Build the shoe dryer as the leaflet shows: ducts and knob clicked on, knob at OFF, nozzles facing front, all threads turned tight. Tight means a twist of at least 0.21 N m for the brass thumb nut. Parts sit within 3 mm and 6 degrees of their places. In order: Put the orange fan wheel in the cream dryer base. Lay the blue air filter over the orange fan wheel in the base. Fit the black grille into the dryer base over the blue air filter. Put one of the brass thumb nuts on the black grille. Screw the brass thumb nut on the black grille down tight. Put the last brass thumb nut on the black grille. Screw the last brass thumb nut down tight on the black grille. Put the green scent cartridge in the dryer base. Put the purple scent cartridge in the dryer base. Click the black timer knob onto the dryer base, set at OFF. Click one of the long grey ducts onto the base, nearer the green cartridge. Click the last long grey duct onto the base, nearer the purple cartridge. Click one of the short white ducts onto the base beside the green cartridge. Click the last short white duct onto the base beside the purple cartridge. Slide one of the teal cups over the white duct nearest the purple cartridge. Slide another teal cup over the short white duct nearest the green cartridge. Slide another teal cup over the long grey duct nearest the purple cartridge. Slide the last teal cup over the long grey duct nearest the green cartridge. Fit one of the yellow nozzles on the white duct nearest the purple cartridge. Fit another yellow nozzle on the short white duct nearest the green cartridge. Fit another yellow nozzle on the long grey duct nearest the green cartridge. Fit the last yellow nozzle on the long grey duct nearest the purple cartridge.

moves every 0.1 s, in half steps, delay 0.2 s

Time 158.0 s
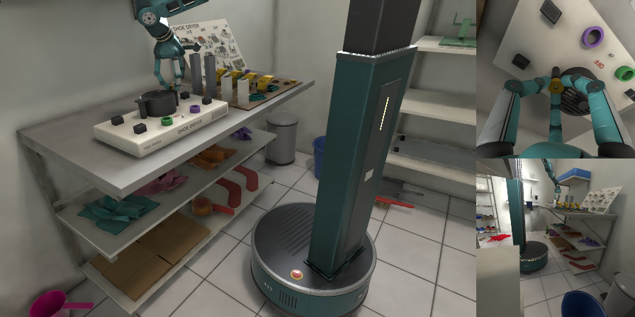C530 R445568497500600500454500411021t500482652i517510652m483510652e496481488

R497496501493488500500t500499499i501500499m498501499
R499496502487476502500t500496499i503502499m496502499
R502498504485470505500t500496500i504502500m496502500
R504496505483466506500t500495501m497502501
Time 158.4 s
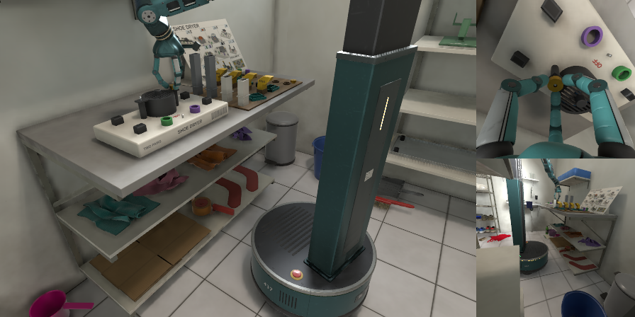C530 R445567497500600497460497408027t500478652i519511652m481511652e498484489

R504496505478456506500t500497501m498501501
R502496504479440504500t500499501
R500498500487414502500
R498500499495396501500
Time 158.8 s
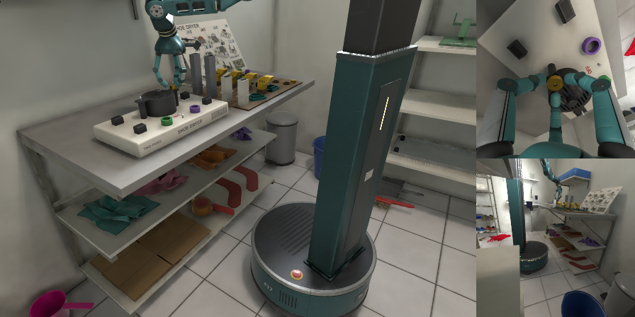C530 R445566497499598482489482402036t500473652i522513652m478513652e508495493

R497500498500388500500
R498502499504386505500
R501506498511388513500
R505510499516406521500
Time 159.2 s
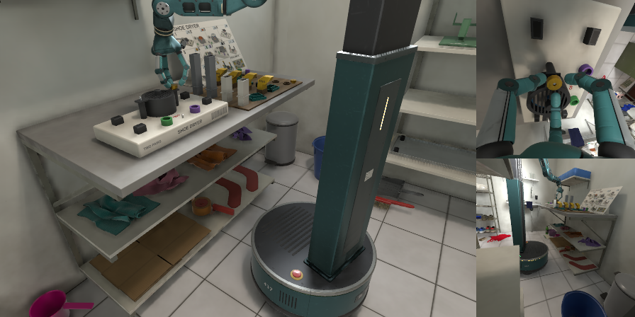C530 R445566497513598483559479422036t500473653i522513652m478513652e513499495

R506508497515448525500
R505504499510484522500
R503502499505498512500
hold
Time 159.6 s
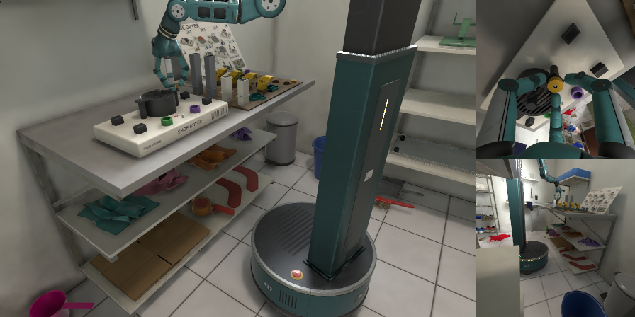C530 R445568497503600499593497463036t500473653i522513652m478513652e524506494

hold
hold
R499500502t500505500i497498501m504498500
R499500502t500511500i493496501m508495500
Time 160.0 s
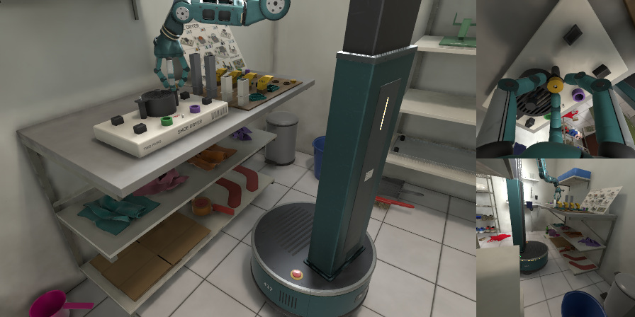C530 R445568497500600500593500464036t500473653i522513652m478513652e528508494

Rt500511500i490494500m509495500
Rt500509496i489494495m511494495
Rt500518489i477487485m524486484
R500502500500504500500t500528481i467481472m534480471
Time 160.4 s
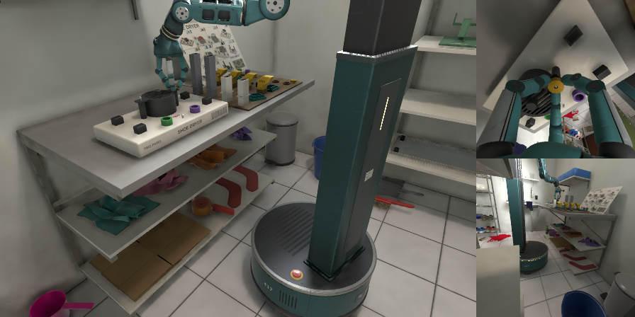C530 R445568497500600500593500464023t500481654i517510653m483510653e527508494

R500498500499524502500t500528482i467481473m535480472
R500498500499544502500t500528482i467481472m536479470
R499498497500554500500
R499496497500558500500i467481473m536479470
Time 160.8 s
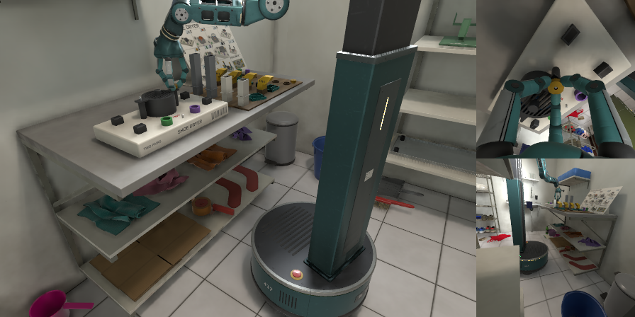C530 R445568497500600500590500457019t500483651i515509651m483510652e527507494

R499496497500558500500
R498498496500558500500
R498498496500560500500
R497496498500558500500
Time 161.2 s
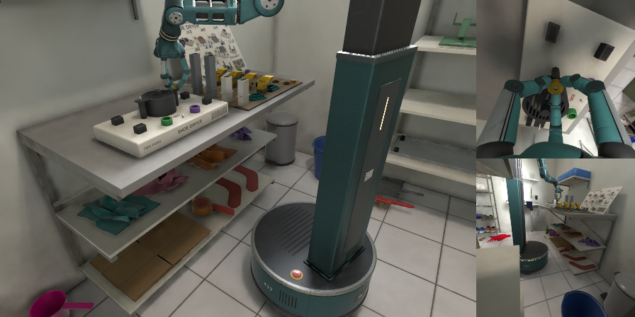C530 R445568497500600500563500422019t500483651i515509651m483510652e523505491

R496496500501538498500
hold
hold
hold
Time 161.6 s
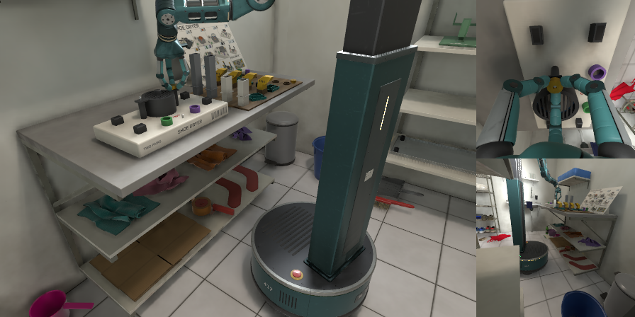C530 R445568496500600500536500407019t500481651i515509651m485509651e516501489

R498498503t500516492i482490489m519488488
Rt500500499i499500500m501500500
Rt500499500i501500500m499500500
Rt500499500i501501500m499501500
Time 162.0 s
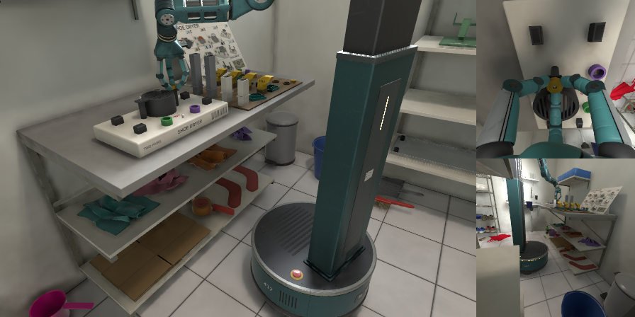C530 R445568496500600500536500407020t500480652i515509651m485509651e516501489

Rt500499500i501500499m499500499
Rt500498500i501501499m499501499
Rt500494500i506503500m494504500
Ri507504501m492504501
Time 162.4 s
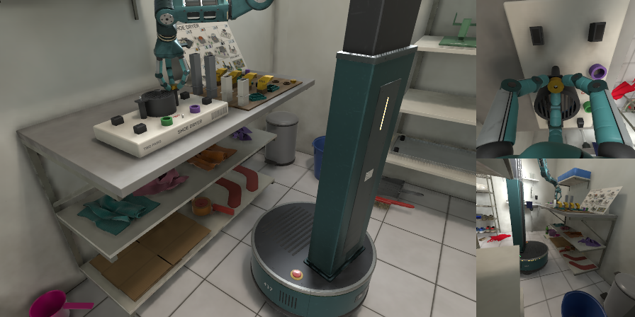C530 R445568497500600500535500406026t500478652i518510651m482511652e516501489

Rt500496501m494503501
Rm498501500
hold
Rt500499500
